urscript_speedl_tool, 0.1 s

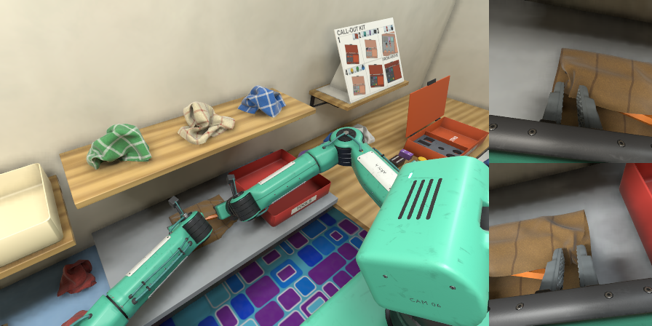R -87 738 692, -41 67 62, 84 0 55, 18. L -222 740 606, -40 69 61, 84 0 55, 18. Base. Camera 1605, 0 61 79, 100 1 0

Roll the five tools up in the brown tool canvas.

speedl(in_tool([0.007, -0.006, -0.049, 0.02, -0.24, 0.02]), a=5) # right
rq_move(214) # right
speedl(in_tool([0.005, -0.007, -0.053, 0.02, -0.22, 0.01]), a=5) # left
rq_move(213) # left
set_base([0.000, 0.000, 0.00])
